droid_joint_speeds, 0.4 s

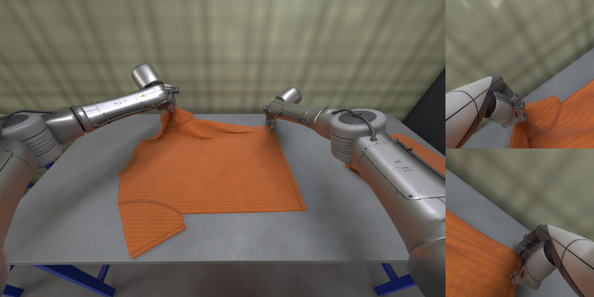R joints 78 30 -91 40 79 -39 38, 909 -244 821, -1 0 -100, 100 0 -1, 34, tips 15 26 134, 25 76 135, 6 76 136, -11 76 131. L joints 72 47 -68 79 47 -57 57, 860 228 948, 14 0 -99, -99 0 -14, 0, tips 17 -43 135, 26 -57 136, 4 -55 136, -11 -52 132. Torso joints 659. Base. Head 0 42. Camera 141 0 1364, 74 0 -67, 0 -100 0

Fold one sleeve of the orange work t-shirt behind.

[-0.02, -0.02, 0.00, -0.03, -0.02, 0.03, 0.00, 0.67, 0.000, 0.000, 0.000, 0.000, 0.000, 0.000, 0.000, 0.000, 0.000, 0.000, 0.000, 0.000, 0.00, 0.00, 0.00, -0.01, 0.00, 0.00, 0.00, 0.99, 0.000, 0.000, 0.000, 0.000, 0.000, 0.000, 0.000, 0.000, 0.000, 0.000, 0.000, 0.000, 0.000, 0.000, 0.000, 0.000, 0.00, 0.00]
